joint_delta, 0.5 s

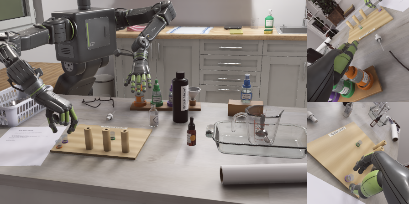R joints 86 76 -94 52 128 -65 -67, 473 -592 58, -1 -1 -100, 84 55 -1, 33, tips 15 23 125, 24 70 125, 6 71 125, -10 40 66, -21 39 59. L joints 102 3 -116 94 55 -31 63, 461 -171 62, 11 -13 -99, -55 82 -17, 28, tips 56 -104 74, 27 -143 97, 4 -150 106, -17 -145 97, -40 -122 85. Torso joints 424. Base. Camera 1344 -1300 512, -55 77 -32, 82 57 -3

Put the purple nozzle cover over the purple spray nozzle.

R454486504483532524474499t500500500i500501500m500500500r500500500l500501500 L500500500500500500500499t501500500m500499498r500500501 B500500500
